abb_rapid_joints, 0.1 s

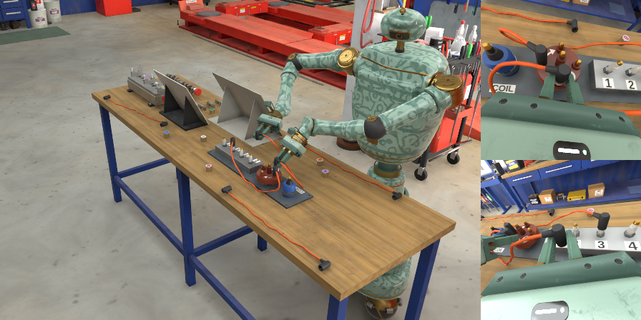R joints 45 79 -78 114 -35 -29 -54, 509 -349 128, 91 25 -34, 26 -96 -1, 21. L joints 71 -17 -99 60 43 -82 -67, 547 -166 83, 75 -9 -65, -13 -99 -1, 21. Torso joints 359. Base. Camera 1689 1106 1038, -52 -70 -48, -80 60 0
T_ROB_R: MoveAbsJ [45.4,78.6,-77.8,113.8,-35.4,-29.1,-54.4], vmax, fine, tool0;
T_ROB_R: g_MoveTo 21.0;
T_ROB_L: MoveAbsJ [71.3,-16.8,-99.4,59.9,42.6,-82.3,-67.3], vmax, fine, tool0;
T_ROB_L: g_MoveTo 21.1;
Set_torso [358.8];
Set_base [0.0,0.0,0.0];

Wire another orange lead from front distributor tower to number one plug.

T_ROB_R: MoveAbsJ [45.3,78.5,-77.8,113.7,-35.6,-28.9,-54.2], vmax, fine, tool0;
T_ROB_R: g_MoveTo 0.0;
T_ROB_L: MoveAbsJ [70.3,-17.4,-100.4,58.0,41.2,-80.4,-67.4], vmax, fine, tool0;
T_ROB_L: g_MoveTo 0.1;
Set_base [0.1,-0.1,0.0];
